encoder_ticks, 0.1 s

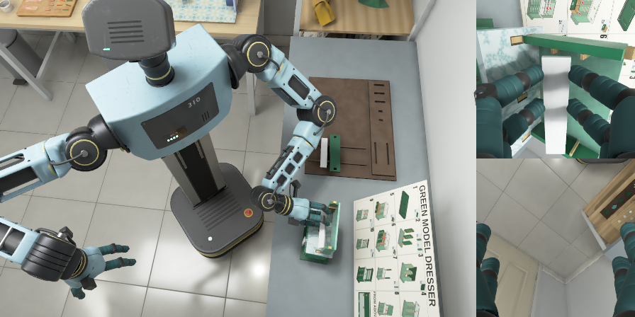R joints 46 103 -26 131 -70 99 125, 315 -356 438, 0 0 -100, 0 100 0, 112, tips 19 -66 131, 19 66 131, -19 66 131, -19 -66 131. L joints 39 32 -81 103 -7 -108 -67, 472 215 176, 57 61 -55, 38 40 84, 19, tips 19 18 130, 19 -17 131, -19 -17 131, -19 18 131. Torso joints 863. Base. Camera 605 -94 1261, -38 17 -91, 55 83 -7
2567,3217,1748,3543,1253,3171,3474,112,19,-66,131,19,66,131,-19,66,131,-19,-66,131,2496,2411,1125,3222,1974,820,1290,19,19,18,130,19,-17,131,-19,-17,131,-19,18,131,863,0,0,2048

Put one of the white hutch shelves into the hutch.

2567,3217,1748,3544,1253,3171,3474,112,19,-66,131,19,66,131,-19,66,131,-19,-66,131,2499,2428,1120,3232,1972,841,1281,4,19,9,127,19,-1,125,-19,-1,125,-19,2,125,863,0,0,2048
